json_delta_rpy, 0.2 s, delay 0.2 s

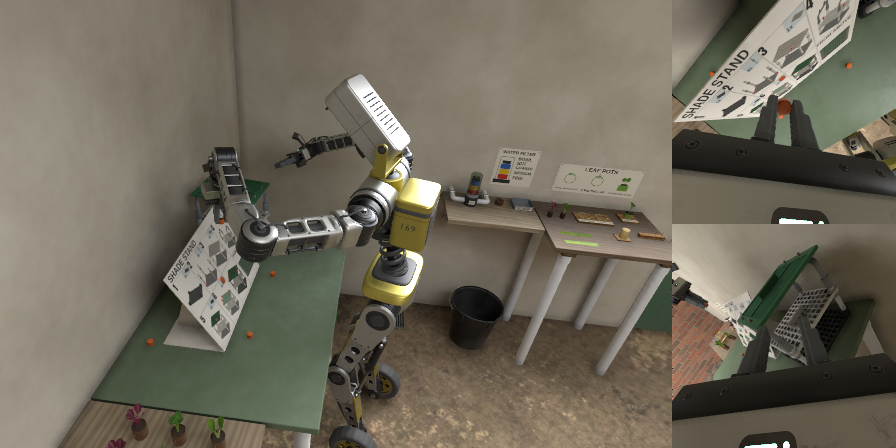R 558 -285 264, 45 88 -16, 75 -47 -47, 36. L 463 269 345, 16 -2 -99, -62 -78 -8, 17. Base. Camera -225 1187 1073, 28 -79 -55, -93 -37 6

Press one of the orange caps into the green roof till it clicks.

{"left": {"position": {"x": 10.6, "y": -45.6, "z": -7.2}, "rotation": {"roll": -1.2, "pitch": -0.6, "yaw": 0.9}, "grip": 0.00}}
